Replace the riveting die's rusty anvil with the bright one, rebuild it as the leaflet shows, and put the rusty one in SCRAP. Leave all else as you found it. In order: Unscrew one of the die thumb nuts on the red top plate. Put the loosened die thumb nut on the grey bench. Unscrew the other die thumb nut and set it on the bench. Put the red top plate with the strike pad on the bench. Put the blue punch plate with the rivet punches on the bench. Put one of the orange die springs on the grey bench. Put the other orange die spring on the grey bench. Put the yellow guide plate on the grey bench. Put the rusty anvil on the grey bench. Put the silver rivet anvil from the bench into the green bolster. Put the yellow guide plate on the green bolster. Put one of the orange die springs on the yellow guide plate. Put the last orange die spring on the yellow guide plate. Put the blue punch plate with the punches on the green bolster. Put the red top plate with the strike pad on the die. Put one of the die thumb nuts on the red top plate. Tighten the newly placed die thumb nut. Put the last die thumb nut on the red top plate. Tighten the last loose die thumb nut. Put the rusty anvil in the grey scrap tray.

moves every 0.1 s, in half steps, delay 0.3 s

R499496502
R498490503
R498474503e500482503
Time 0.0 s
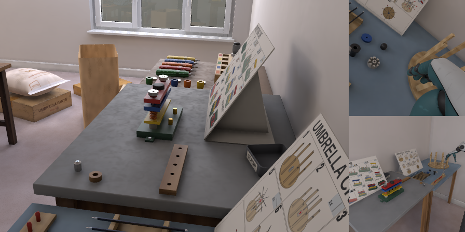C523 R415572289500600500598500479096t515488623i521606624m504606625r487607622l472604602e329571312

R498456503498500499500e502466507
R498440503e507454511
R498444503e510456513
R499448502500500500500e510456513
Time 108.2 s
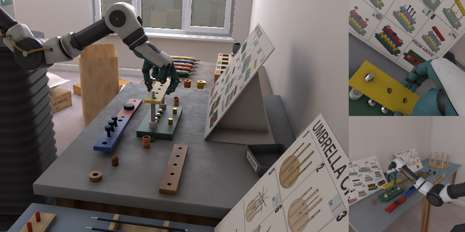C523 R491579485500600502599500483038t515521624i523574625m506574625r490543556l478542551e396561508

hold
R498494503497500500500
R498496503493500499500
R499498504
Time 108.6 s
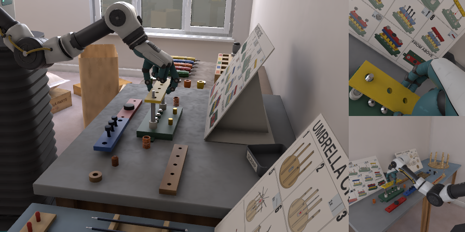C523 R491578485500600502599500483038t515521624i523574625m506574625r490543556l478542551e396561508

R500500503497500500500
R496498502
R494496501
R496498502
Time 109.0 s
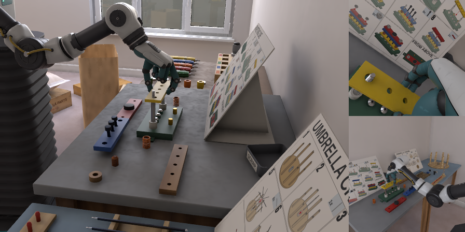C523 R491579485500600499599500484038t515521624i523574625m506574625r490543556l478542551e396561509

R499500502
hold
R499500502
hold
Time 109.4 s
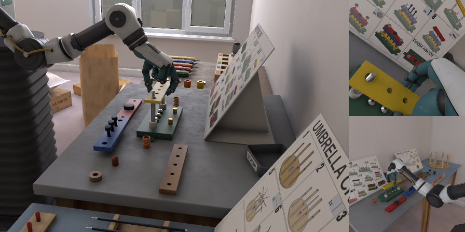C523 R490580485500600499599500484038t515521624i523574625m506574625r490543556l478542551e396562509

hold
R499492502
R498484503
R499484502
hold
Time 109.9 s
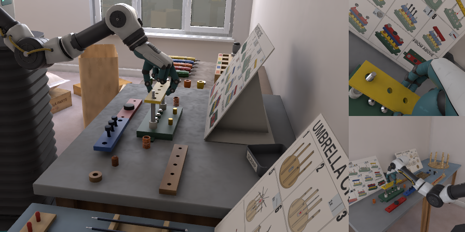C523 R490580485500600499599500484038t515521624i523574625m506574625r490543556l478542551e396561509

R496488502
hold
hold
R496494502
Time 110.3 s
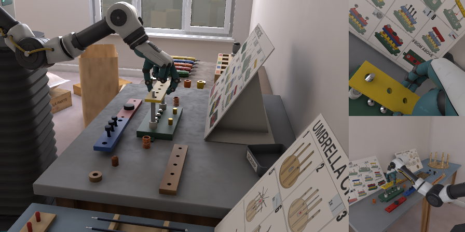C523 R491579485499600499599500484038t515521624i523574625m506574625r490543556l478542551e396561509

R496496502501500498500
R496498502
R499500502
R496498502
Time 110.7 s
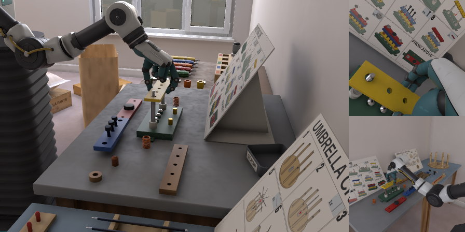C523 R490578485500600499599500484038t515521624i523574625m506574625r490543556l478542551e396561509

R495496503
R496498502
R499498502
hold
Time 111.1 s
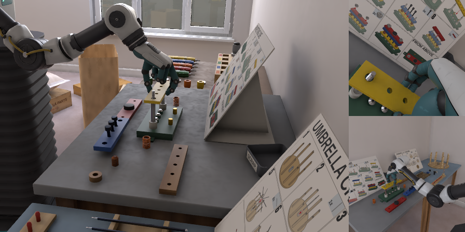C523 R490580485500600499599500484038t515521624i523574625m506574625r490543556l478542551e395562509

hold
R498492503500500500500
hold
hold
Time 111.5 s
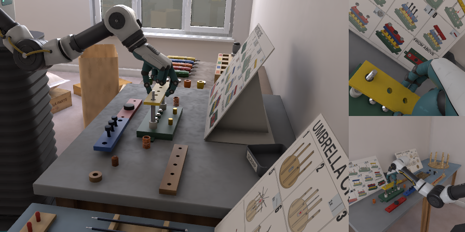C523 R490581485500600499599500484038t515521624i523574625m506574625r490543556l478542551e395562509

hold
R499516502
R498538503
R498552503
R499548502497500500500
R498536503
